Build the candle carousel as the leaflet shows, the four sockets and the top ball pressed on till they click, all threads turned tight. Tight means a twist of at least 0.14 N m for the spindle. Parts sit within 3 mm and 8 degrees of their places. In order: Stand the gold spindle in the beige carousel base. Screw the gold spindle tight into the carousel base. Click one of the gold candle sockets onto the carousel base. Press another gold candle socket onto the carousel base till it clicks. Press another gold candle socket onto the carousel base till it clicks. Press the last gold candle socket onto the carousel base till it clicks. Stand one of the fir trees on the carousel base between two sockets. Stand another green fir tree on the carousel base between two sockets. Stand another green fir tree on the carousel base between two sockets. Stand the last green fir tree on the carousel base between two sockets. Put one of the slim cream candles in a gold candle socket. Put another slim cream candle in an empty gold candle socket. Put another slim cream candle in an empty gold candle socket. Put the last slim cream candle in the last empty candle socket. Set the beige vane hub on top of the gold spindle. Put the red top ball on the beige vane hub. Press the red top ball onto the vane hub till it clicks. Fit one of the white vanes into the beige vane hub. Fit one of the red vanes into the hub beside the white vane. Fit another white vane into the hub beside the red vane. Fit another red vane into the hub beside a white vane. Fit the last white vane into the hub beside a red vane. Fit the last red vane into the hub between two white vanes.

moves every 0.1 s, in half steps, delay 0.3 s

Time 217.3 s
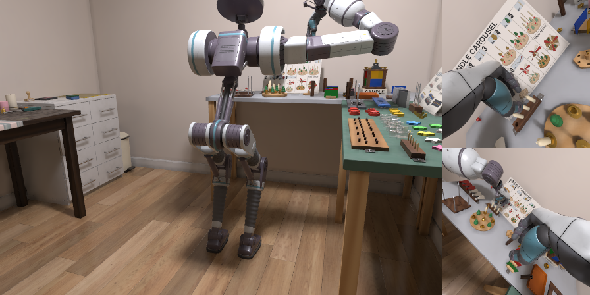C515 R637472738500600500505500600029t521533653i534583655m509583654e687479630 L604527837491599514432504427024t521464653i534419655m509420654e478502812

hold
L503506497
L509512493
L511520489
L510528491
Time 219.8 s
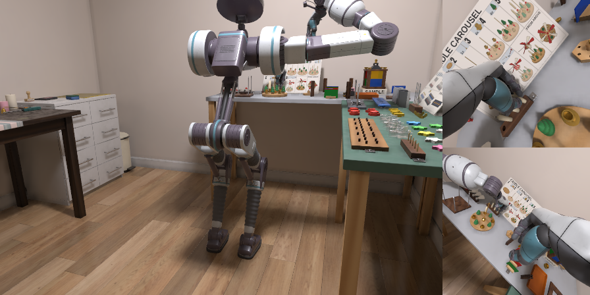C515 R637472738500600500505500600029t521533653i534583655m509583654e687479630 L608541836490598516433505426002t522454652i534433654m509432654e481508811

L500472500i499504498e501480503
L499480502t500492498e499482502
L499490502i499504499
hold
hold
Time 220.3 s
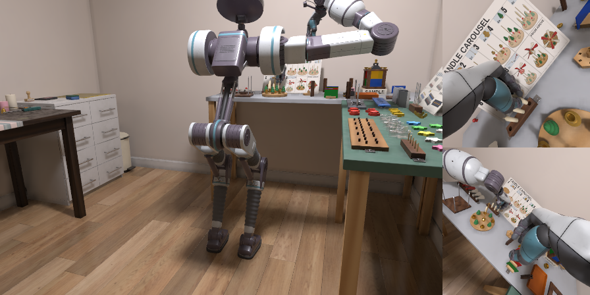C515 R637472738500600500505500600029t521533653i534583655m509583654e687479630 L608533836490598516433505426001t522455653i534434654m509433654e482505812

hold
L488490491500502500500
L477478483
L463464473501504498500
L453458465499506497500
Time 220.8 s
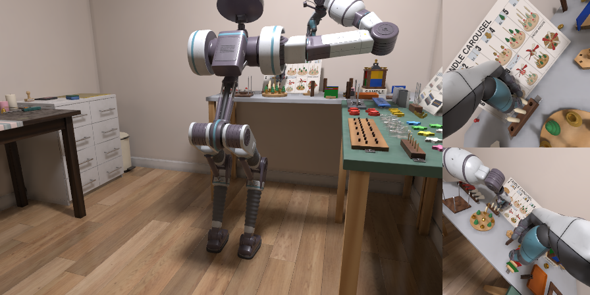C515 R637472738500600500505500600029t521533653i534583655m509583654e687478630 L607532836490598516433505426001t522454653i534434655m509432654e482503812

L440452462498508499500
L429452462498510499500e431478501
L419458467498510499500
L413466471498510499500
L413480471498510499500
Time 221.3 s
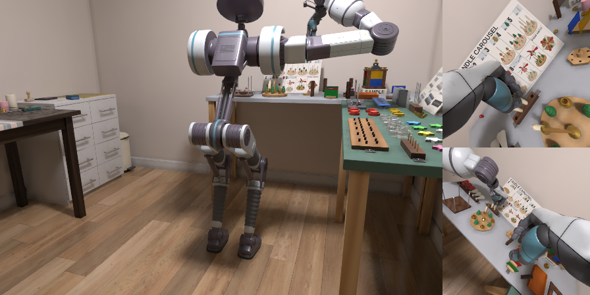C515 R637472738500600500505500600029t521533653i534583655m509583654e687478630 L598523829492598516430506429001t522454653i534434655m509432654e472501813

L419490465498510499500
L429496449498508499500e426500487
L443498436498508499500e440498488
L461502423498510499500e460500491
L482508418498510499500e484504496
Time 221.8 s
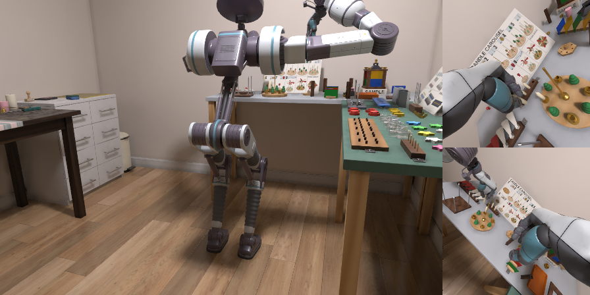C515 R637472738500600500505500600029t521533653i534583655m509583654e687479630 L577516821495598517424508435001t522454653i534434655m509432654e450500811

L506516423497510501500
L525524435497510501500
L538534452498508499500
L543538467498506499500
L537536482498504499500
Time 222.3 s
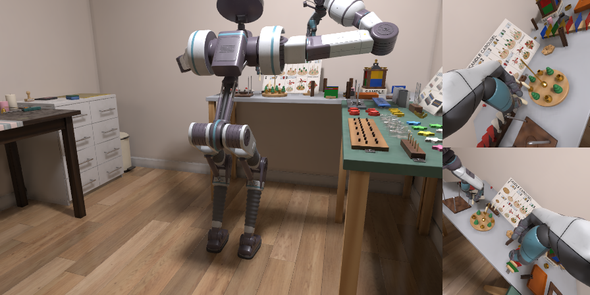C515 R637472738500600500505500600029t521533653i534583655m509583654e687479630 L569517802498599517419509442001t522454653i534434655m509432654e442501809

L528532489498504499500
L515526495
L507518498
hold
L500504500
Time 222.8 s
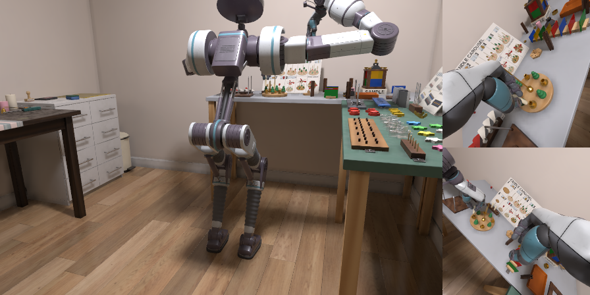C515 R637472738500600500505500600029t521533653i534583655m509583654e687478630 L578526794499599516416508446001t522454653i534434655m509432654e451506810

hold
hold
hold
L499504502
L499508502
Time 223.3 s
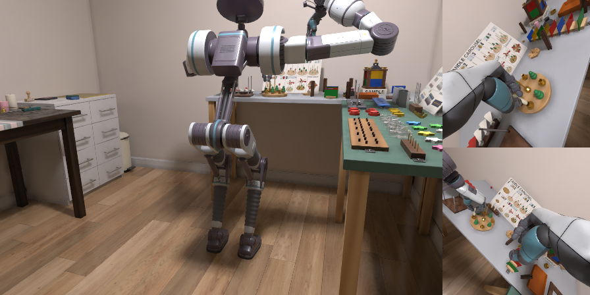C515 R637472738500600500505500600029t521533653i534583655m509583654e687479630 L579529794500599516416508446001t522454653i534434655m509432654e452508810

L499512502498500499500
L500512500
L500508500498500499500
L500506500e496496500
L500504500
L500506500
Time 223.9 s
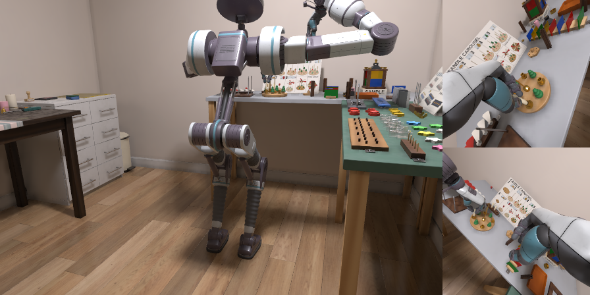C515 R637472738500600500505500600029t521533653i534583655m509583654e687479630 L578531794500599515416508446001t522454653i534434655m509432654e451510810

hold
L500506500
L500508500
L500510500
L500510500
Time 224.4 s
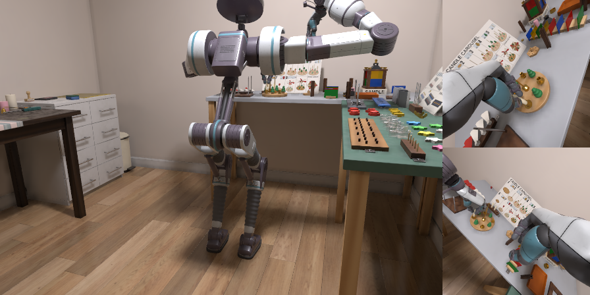C515 R637472738500600500505500600029t521533653i534583655m509583654e687479630 L578532794500599514416508446001t522454653i534434655m509432654e450510810

L500510500
L500512500
L500510500
L500506500
hold
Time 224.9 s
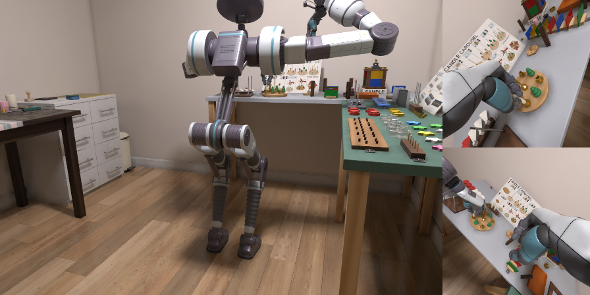C515 R637472738500600500505500600029t521533653i534583655m509583654e687479630 L578535794500599515416508446001t522454653i534434655m509432654e450511809

hold
Lt500496499i499502499m500502499
Lt500501500i500501500m500501500
Li500499500m500499500
Li500499500
Lt500501500i500498500m500498500
Li500498500m500498500
L500502500t500505500i500494500m500494500
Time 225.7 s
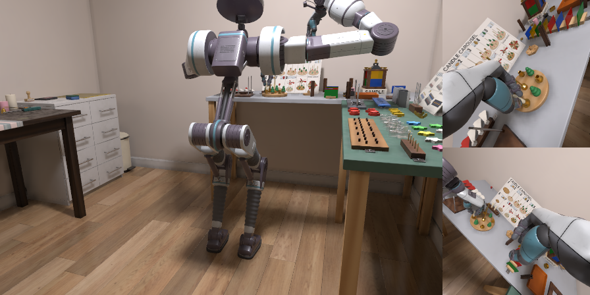C515 R637472738500600500505500600029t521533653i534583655m509583654e687479630 L578535794500599515416508446003t521456653i534433655m509432654e450512809

L500500500t500508500i501487500m500489500
L500494500t500506500i500490500m500491500
L500486500t500503500i500495500m500496500
L500476500t500499500
L500470500t500501500i500499500m500499500
L502462501
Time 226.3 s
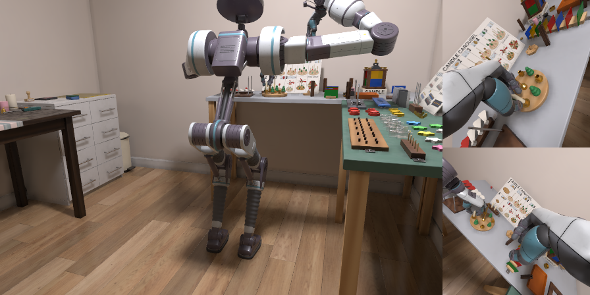C515 R637472738500600500505500600029t521533653i534583655m509583654e687479630 L578535794500599514416508446021t521463653i534422655m509421654e450512809

L502456501
L500446500500496500500e512462507
L499438502500494500500e514454508
L502430505501490503500
L506430513501488503500
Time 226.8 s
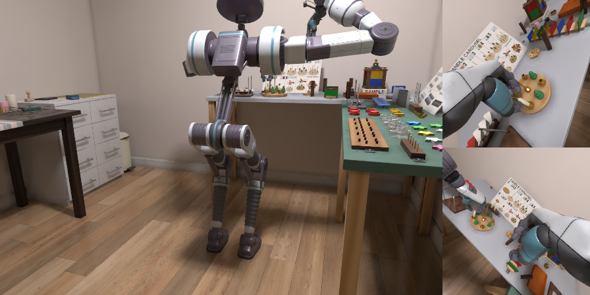C515 R637472738500600500505500600029t521533653i534583655m509583654e687479630 L579527794500599515416508446024t521464653i534420655m509420654e452508810

L513434527501484503500
L518444543499480502500
L526460561501480503500
L531476576501480503500e533472504
L535498588501480503500e533480502
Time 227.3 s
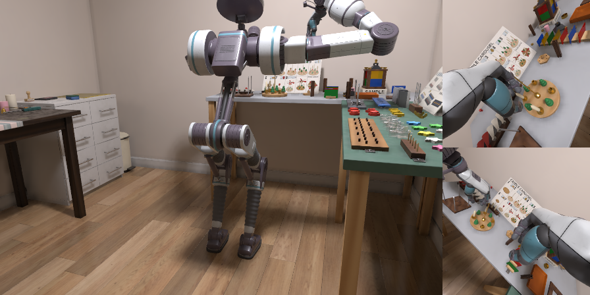C515 R637472738500600500505500600029t521533653i534583655m509583654e687478630 L580510797498599515421508439024t521464653i534420655m509420654e458496812

L536514591501478503500
L533534588503478503500
L531546580504480501500
L529562575504480501500
L527570568504480501500e526524499
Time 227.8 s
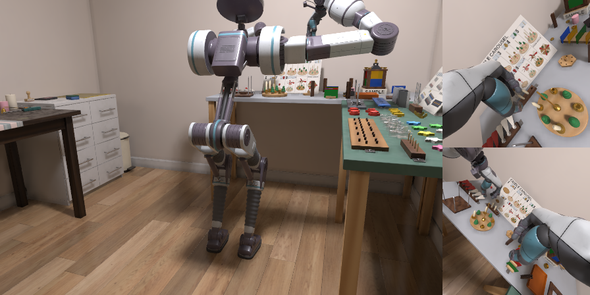C515 R637472738500600500506500600029t521533653i534583655m509583654e687478630 L587506816493599513434505425024t521464653i534420655m509420654e467491813

L523572558504482501500
L520564548504486501500
L514552537502488501500
L509540527502492501500
L505522515502496501500
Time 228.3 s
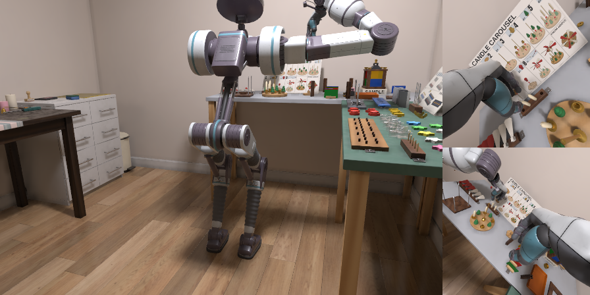C515 R637472738500600500505500600029t521533653i534583655m509583654e687479630 L594520835488599512448505415024t521464653i534420655m509420654e475496813

hold
hold
hold
L505506498
L510512495
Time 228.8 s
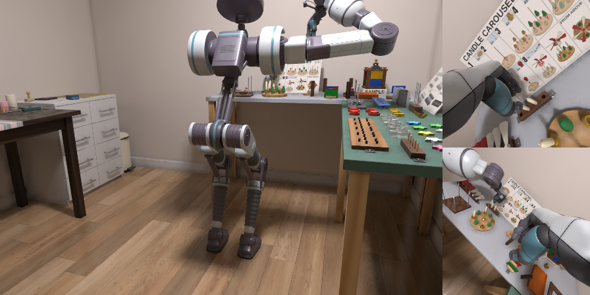C515 R637472738500600500505500600029t521533653i534583655m509583654e687479630 L596528841486598512454505411024t521464653i534420655m509420654e478500813

L514522492
L511528494e507510498
L508534495e503512499
L503534497e496514499
L501536498
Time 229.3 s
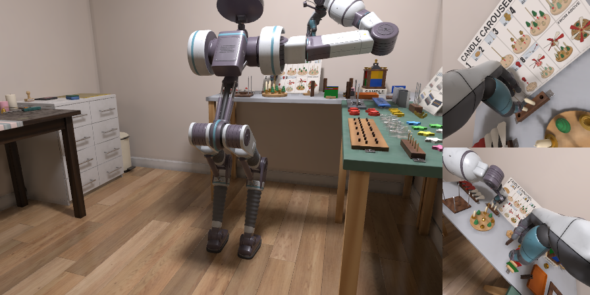C515 R637472738500600500505500600029t521533653i534583655m509583654e687479630 L598530840486598513454505412024t521464653i534420655m509420654e480501812

L499532502t500499500i500502500m500502500
L500528500t500496500i500505500m500505500
L500522500i500505500
Lt500496500i500505500m500505500
Lt500497500i500505500m500505500
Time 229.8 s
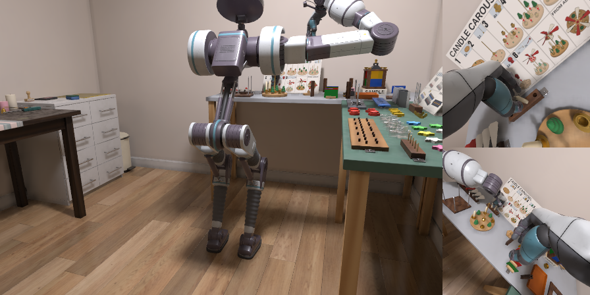C515 R637472738500600500505500600029t521533653i534583655m509583654e687479630 L599539839486598513454505412023t521464653i534420655m509420654e480505812

Lt500497500i500506500m500505500
Lt500497500i500506500m500505500
Lt500496500i500506500m500505500
Lt500496500i500505500m500505500
Lt500501500i499502500m500501500
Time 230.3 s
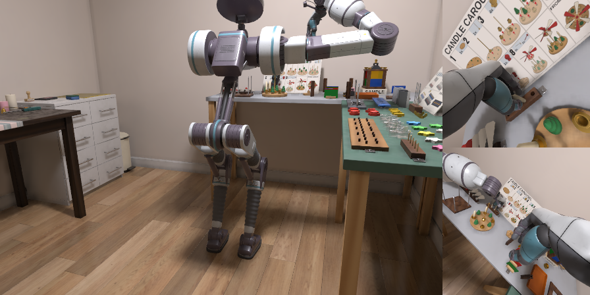C515 R637472738500600500505500600029t521533653i534583655m509583654e687479630 L599542839486598513454505412010t521458653i534429655m509428655e479507812

Lt500497499i499502499m500501499
L500496500t501493498i499503498m500502498
L500488500t501492497
L500476500t500494498i499502499
L500470500i499504499m499503499
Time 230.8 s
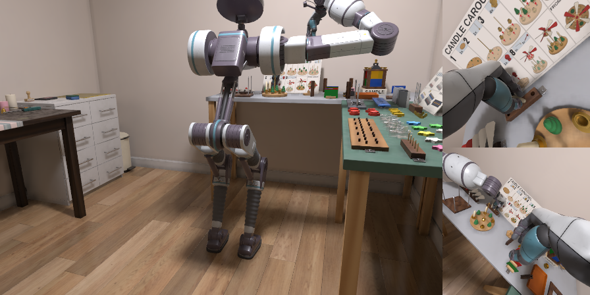C515 R637472738500600500505500600029t521533653i534583655m509583654e687479630 L599542839486598513454505412004t521457653i534434655m509432655e479507812

L500466500t500495499
L500468500e501478503
L500474500
L500482500
L500490500
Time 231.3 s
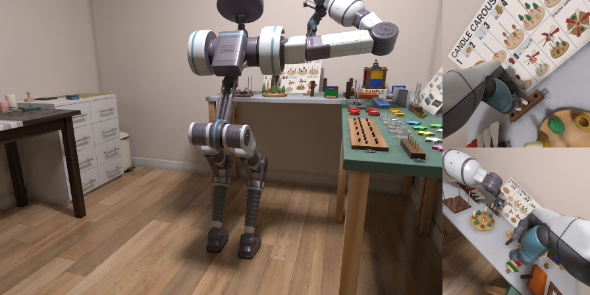C515 R637472738500600500505500600029t521533653i534583655m509583654e687479630 L599536839487598513454505412002t521455652i534434655m509433654e480504812

hold
hold
hold
L505494487501502498500
L508486473501504498500
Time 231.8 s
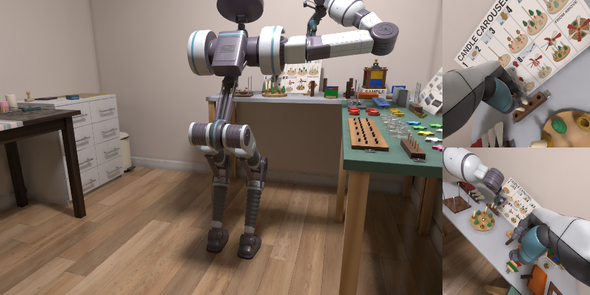C515 R637472738500600500505500600029t521533653i534583655m509583654e687479630 L599532839486598513454505412001t521455653i534435655m508433654e480501812

L514478458501506498500
L516474446500508500500
L522474431500510500500e517486500
L526476422499512497500e522486500
L527480418499512497500
L524488421501512498500
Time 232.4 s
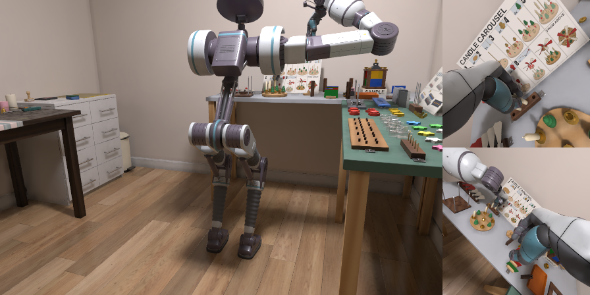C515 R637472738500600500505500600029t521533653i534583655m509583654e687479630 L602528832488598514450506414001t521455653i534435655m508433654e482500812

L522498431501510498500
L519508445499508497500
L512514462498506499500
L507518475
L503518486
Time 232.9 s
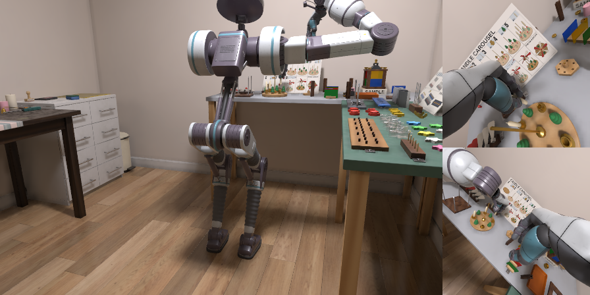C515 R637472738500600500505500600029t521533653i534583655m509583654e687479630 L608524812492598515442508419001t521455653i534435655m508433654e488499812

L501514496e496502500
L500508500t499494498
hold
L500502500
hold
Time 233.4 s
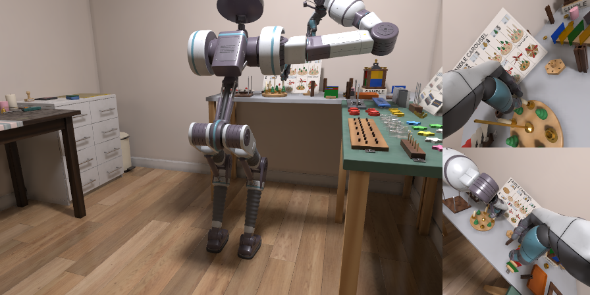C515 R637472738500600500505500600029t521533653i534583655m509583654e687479630 L610528806492599515440508421001t521455653i534435655m508433654e490502811

Lm500504498
hold
L500502500t500494498
L500506500501500498500t500493498
L499508497
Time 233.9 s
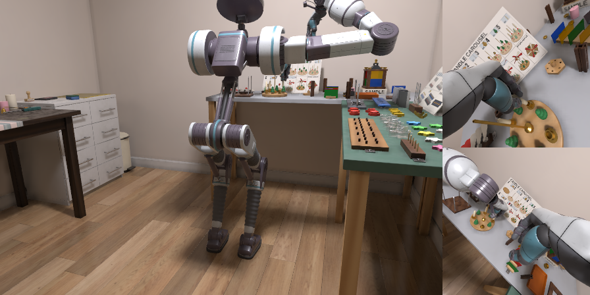C515 R637472738500600500505500600029t521533653i534583655m509583654e687479630 L610529806492599515440507421001t521455652i534435655m508433654e490501811

L499510497
L500508500
L500508500
L500504500
L500504500t500492498
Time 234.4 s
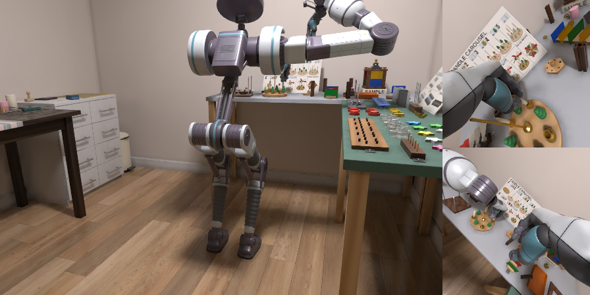C515 R637472738500600500505500600029t521533653i534583655m509583654e687479630 L610530806493599515440508421001t521455652i534435654m509433654e489503811

L500504500
L500506500i499503499m500504498
L500508500
L500510500
L500510500
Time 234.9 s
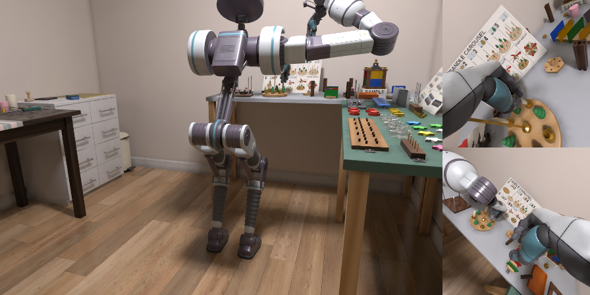C515 R637472738500600500505500600029t521533653i534583655m509583654e687479630 L610532806493599515440508421000t521454653i534435655m509433654e489504811

L500510500
L500512500
L500512500
L500508500
hold
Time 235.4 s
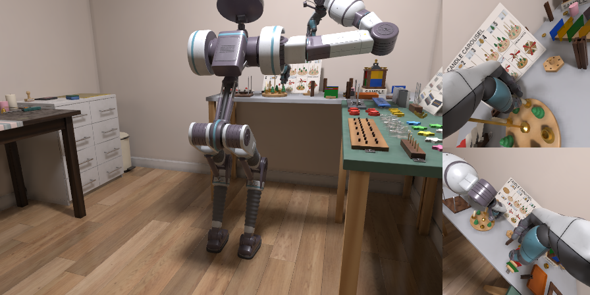C515 R637472738500600500505500600029t521533653i534583655m509583654e687479630 L610534806493599515440508421000t521454653i533435655m509433654e489505811

hold
L500502500t500496499i500502499m500502499
Lt499500500i500501500m500501500
Lt500501500i500499500m500499500
hold
